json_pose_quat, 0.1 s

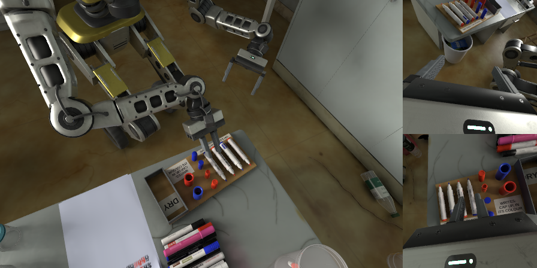R 481 -62 89, 59 -12 -79, -20 -98 0, 24. L 358 219 86, 21 -78 -59, -92 -37 16, 110. Base. Camera 650 -323 670, -35 41 -85, 71 70 4
{"right": {"position": [0.481, -0.062, 0.089], "rotation": [0.033, 0.942, -0.097, 0.319], "gripper": 0.024}, "left": {"position": [0.358, 0.219, 0.086], "rotation": [0.310, 0.758, -0.468, 0.331], "gripper": 0.110}, "base": [0.000, 0.000, 0.000]}

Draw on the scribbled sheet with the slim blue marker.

{"right": {"position": [0.484, -0.062, 0.084], "rotation": [0.033, 0.942, -0.096, 0.319]}}
